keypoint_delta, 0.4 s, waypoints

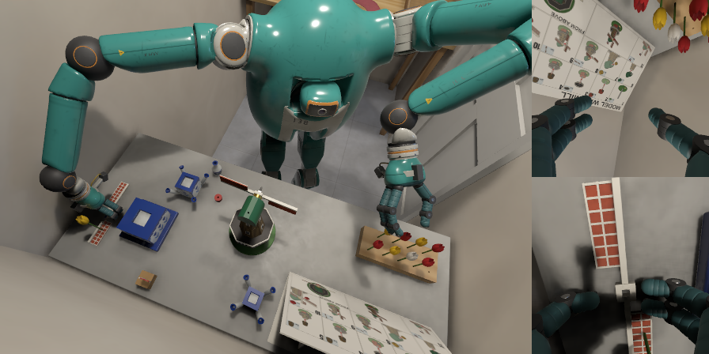R -495 821 291, 0 100 0, 92 0 -38, 41, tips 0 -30 129, 12 28 131, -12 29 131. L 333 543 166, 16 51 -84, 96 12 26, 63, tips 0 41 145, 12 -40 147, -12 -40 147. Base. Camera 832, 3 89 46, 100 -3 0

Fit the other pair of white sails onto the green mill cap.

R501515500504501498496501502t500500500i500500500m500500500 L500500500504500501496499499t500500500i500500500m500500500
